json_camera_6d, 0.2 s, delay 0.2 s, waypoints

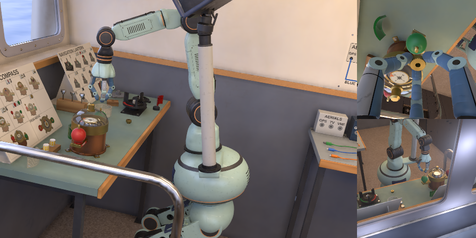R -317 -87 1745, -13 94 32, 97 19 -17, 21, tips 0 -16 146, 17 10 146, -16 10 146. Base. Camera 705, 14 -94 -32
{"arm": {"position": [-0.317, -0.087, 1.745], "rotation": [0.224, -0.284, 0.932, 0.966, 0.191, -0.173], "gripper": 0.021, "thumb": [0.000, -0.016, 0.146], "index": [0.017, 0.010, 0.146], "middle": [-0.016, 0.010, 0.146]}, "base": [0.000, 0.000, 0.000]}

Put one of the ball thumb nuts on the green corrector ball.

{"arm": {"position": [-0.321, -0.069, 1.751], "rotation": [0.082, -0.311, 0.947, 0.988, 0.147, -0.038], "gripper": 0.007, "thumb": [0.000, -0.006, 0.141], "index": [0.005, 0.003, 0.140], "middle": [-0.005, 0.003, 0.139]}, "base": [0.000, 0.000, 0.000]}
